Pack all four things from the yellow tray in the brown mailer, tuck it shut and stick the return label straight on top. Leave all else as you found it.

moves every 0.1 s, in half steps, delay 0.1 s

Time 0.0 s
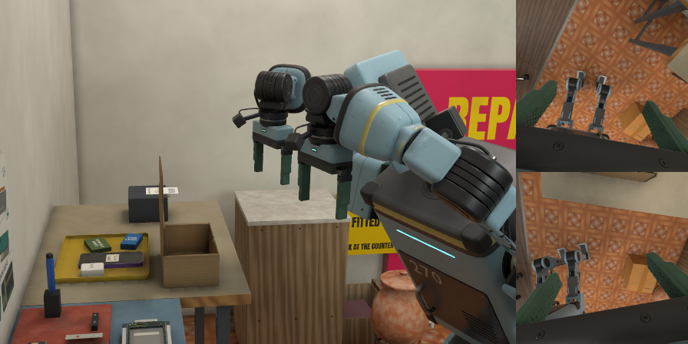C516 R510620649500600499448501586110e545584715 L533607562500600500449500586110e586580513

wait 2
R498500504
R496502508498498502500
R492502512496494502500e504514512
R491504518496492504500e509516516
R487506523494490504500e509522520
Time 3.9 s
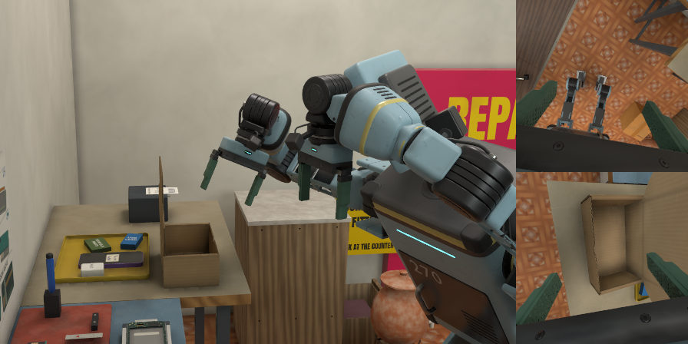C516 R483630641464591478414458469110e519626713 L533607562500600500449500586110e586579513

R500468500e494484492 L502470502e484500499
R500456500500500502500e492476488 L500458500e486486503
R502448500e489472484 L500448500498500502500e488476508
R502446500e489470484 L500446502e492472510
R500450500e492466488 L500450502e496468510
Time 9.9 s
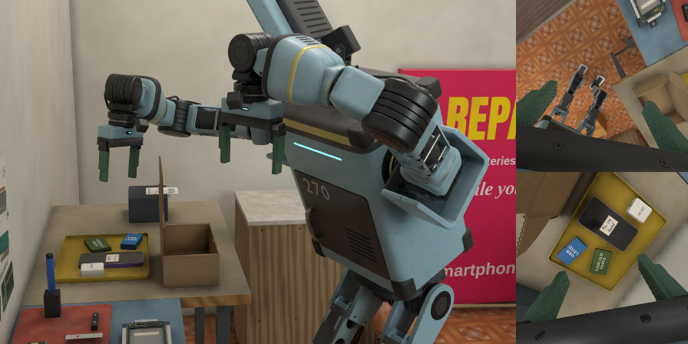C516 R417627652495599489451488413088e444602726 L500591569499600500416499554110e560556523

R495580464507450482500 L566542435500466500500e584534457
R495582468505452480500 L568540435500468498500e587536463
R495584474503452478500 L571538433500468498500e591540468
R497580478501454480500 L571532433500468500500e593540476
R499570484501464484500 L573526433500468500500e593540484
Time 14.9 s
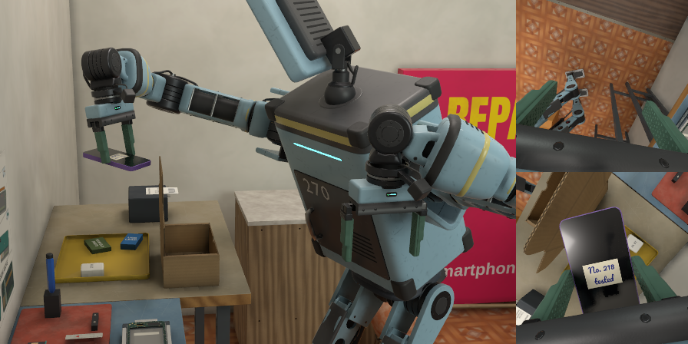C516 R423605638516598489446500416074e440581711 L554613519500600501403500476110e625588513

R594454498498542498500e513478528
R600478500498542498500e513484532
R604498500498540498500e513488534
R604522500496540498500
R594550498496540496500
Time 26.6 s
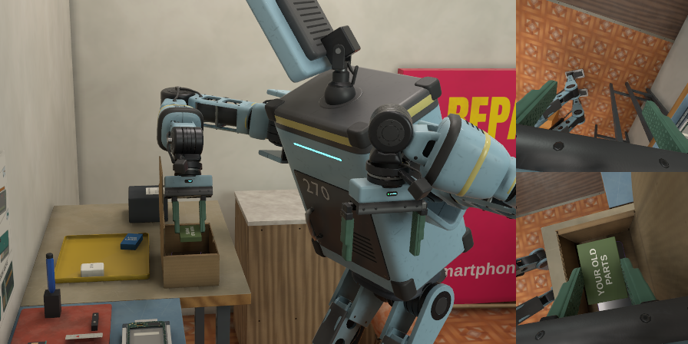C516 R464649628508589455402500483048e445593729 L554613519500600500403500476110e625588513

hold
R500530502500498502500
R502562502
R502574502
R498570500
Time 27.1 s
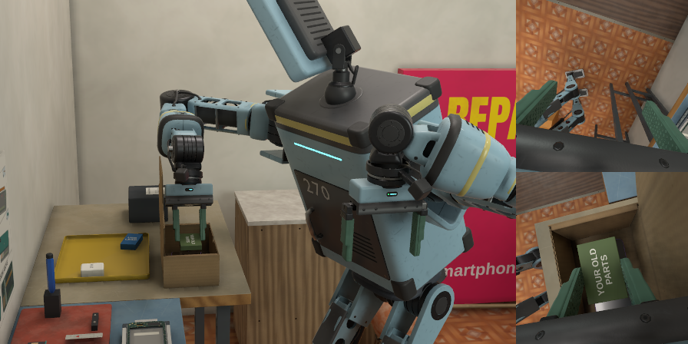C516 R464656629508589456402499482048e445596729 L554613519500600500403500476110e625588513

R498558500
R500540500
R500520502
R500508502500500500510
hold
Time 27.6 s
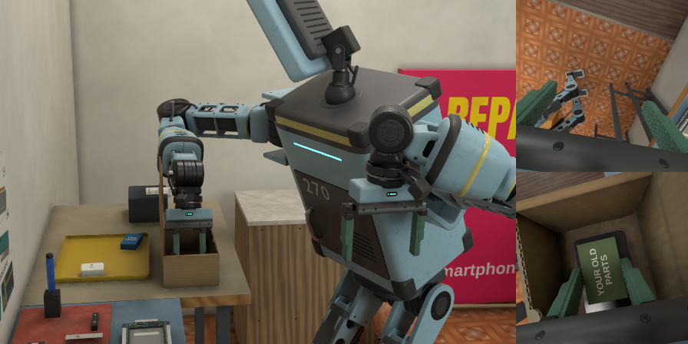C516 R464669629508589455402500482048e444602727 L554613519500600500403500476110e625588513

R500502500
hold
hold
hold
R500466500e500478504
R502432500
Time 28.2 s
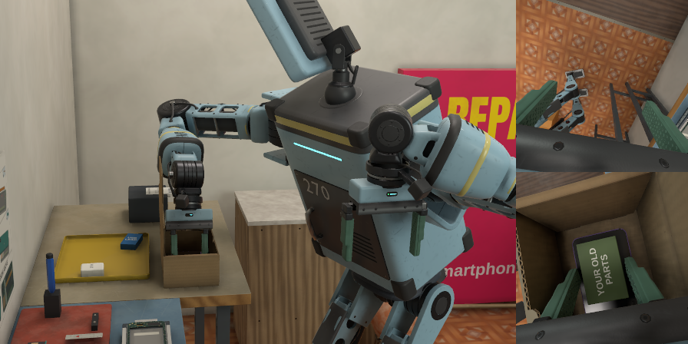C516 R464669629508589456402500482058e444602727 L554613519500600500403500476110e625588513

R504408502
R508400506
R510394512
R511396520500500498492e515458525
R500406540
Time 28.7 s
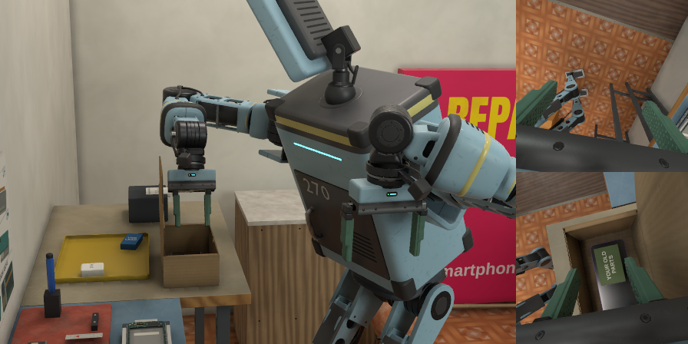C516 R466642631507589455402499482058e446592731 L554613519500600501403500476110e625588513

R488420561
R475440579
R465458589
R460472596
R454482596500502500500
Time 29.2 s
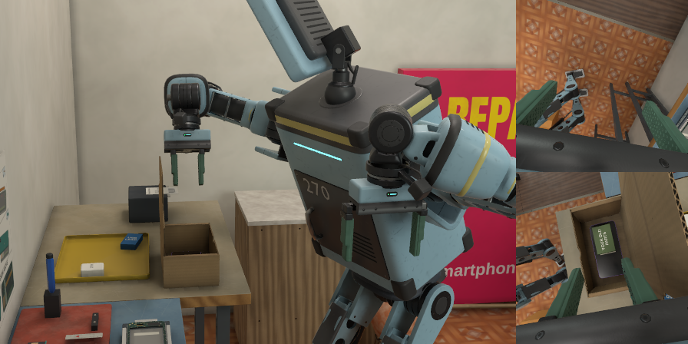C516 R460625650507589455402499482050e458590749 L554613519500600501403500476110e625588513

R446494592500506500500
R437506589500510498500
R427522577502512500500
R420536563502512500500
R418554541502514500500
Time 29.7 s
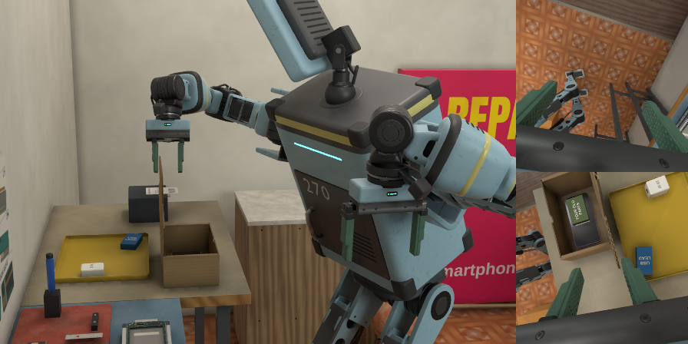C516 R443626673504589455401500489050e475597764 L554613520500600500403500476110e625588513

R421568519502514500500
R432580493502514502500
R445586470500514502500
R460590456500512502500
R470588449500512502500
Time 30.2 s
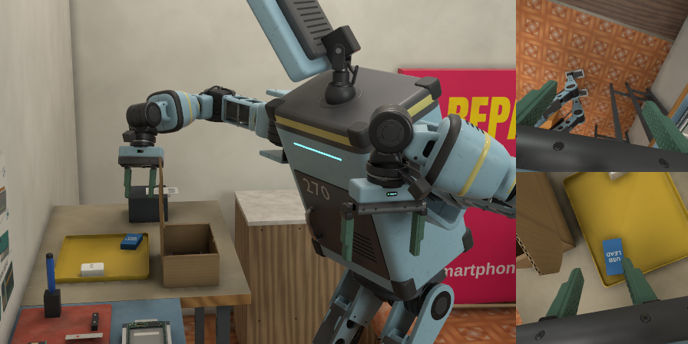C516 R425646673499589455400500502050e472597762 L554613519500600500403500476110e625588513

R480576457500510502500
R489558470500508500500
R495532486
hold
R500502498
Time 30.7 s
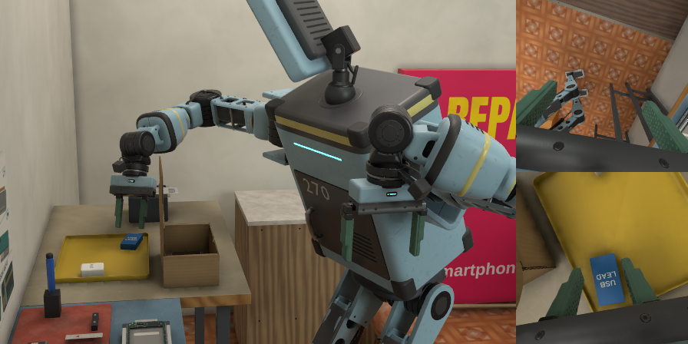C516 R421661665496589455400500508050e464599755 L554613519500600500403500476110e625588513

R500500498
hold
hold
R500518498
R500538498
R500544500
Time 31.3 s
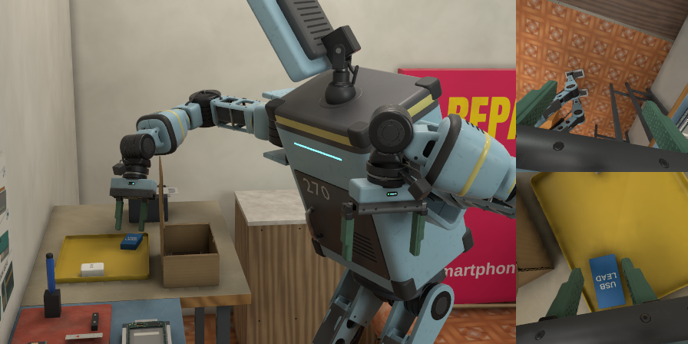C516 R422664664496589455400500508050e464599755 L554613519500600500403500476110e625588513

R498538500
R500528500
R500520500
R500510500
hold
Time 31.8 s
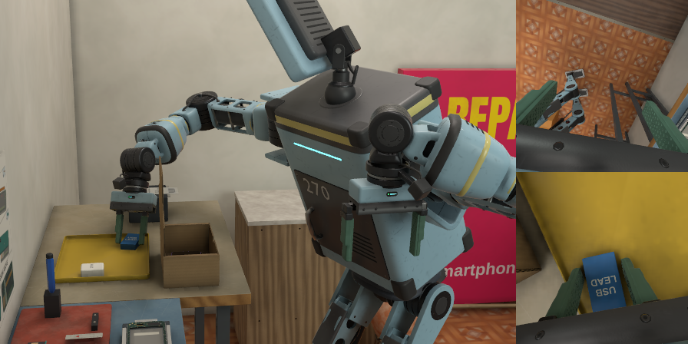C516 R421672664496589455400500508050e462600753 L554613519500600500403500476110e625588513

hold
R500500500500500502460
R500500500500500500460
R500500500500500500460
R500500500500500500490
R500500500500500500490
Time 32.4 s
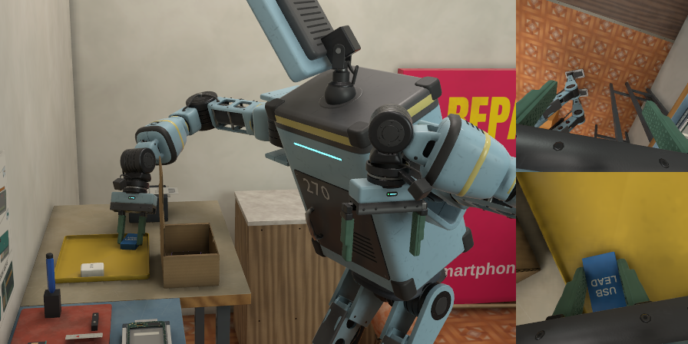C516 R421672664496589455400500508039e462600753 L554613519500600500403500476110e625588513

R500500500500500500490
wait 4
R500470500
R500436502
R498414506500496500500
R496404512500494500500
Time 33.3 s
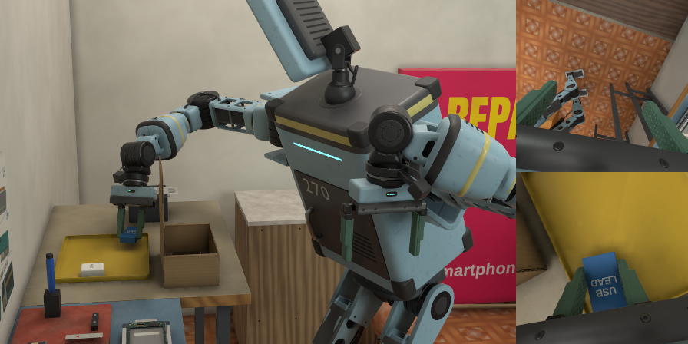C516 R421665665496589455400499508039e463599754 L554613519500600500403500476110e625588513

R499398518500490498500
R507398520500488498500
R525402519500488500500
R545408518500488500500
R563416514500488500500
